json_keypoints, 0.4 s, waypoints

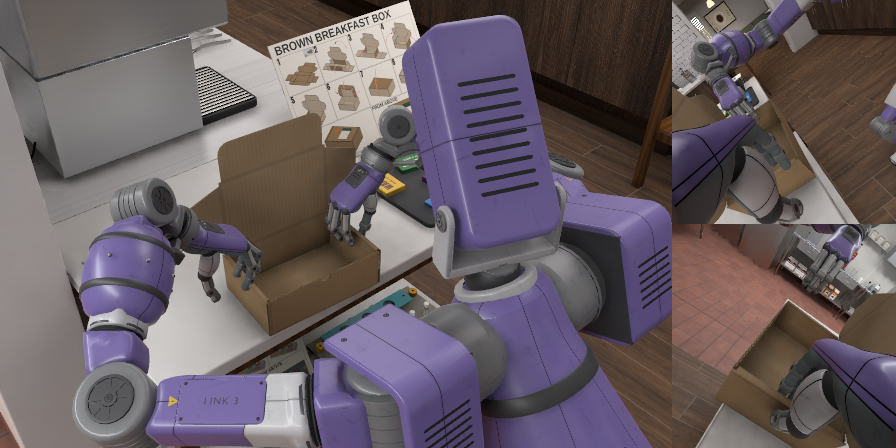R 522 -120 929, 0 0 -100, 6 100 0, 10, tips 16 35 124, 21 59 125, 4 61 125, -13 59 122. L 481 172 993, -1 0 -100, 6 100 0, 44, tips 16 -21 125, 21 -72 125, 4 -89 125, -12 -74 121. Base. Camera -320 569 1783, 63 -48 -60, -62 -79 -2
{"right": {"points": [521.9, -120.0, 1049.5, 521.1, -135.4, 929.5, 522.8, -105.3, 929.4], "thumb": [15.6, 34.9, 124.0], "index": [20.8, 59.4, 125.2], "middle": [4.0, 60.6, 125.1], "ring": [-12.6, 58.7, 122.1]}, "left": {"points": [481.8, 171.6, 1113.4, 483.2, 203.7, 993.5, 479.1, 139.7, 993.4], "thumb": [15.5, -21.1, 124.7], "index": [20.7, -71.9, 125.4], "middle": [4.1, -88.7, 125.2], "ring": [-12.1, -73.9, 121.4]}, "base": [0.0, 0.0, 0.000]}

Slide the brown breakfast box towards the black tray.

{"right": {"points": [521.9, -120.2, 1049.3, 521.1, -134.1, 929.4, 522.7, -107.0, 929.3], "thumb": [15.4, 33.5, 124.3], "index": [20.9, 56.7, 125.3], "middle": [4.0, 55.9, 125.2], "ring": [-12.6, 57.7, 122.1]}, "left": {"points": [481.8, 171.5, 1113.2, 482.9, 199.1, 993.2, 479.4, 144.1, 993.2], "thumb": [15.4, -26.2, 123.8], "index": [20.7, -69.9, 125.4], "middle": [4.1, -82.0, 125.2], "ring": [-12.1, -73.0, 121.3]}, "base": [-0.1, 0.0, 0.000]}
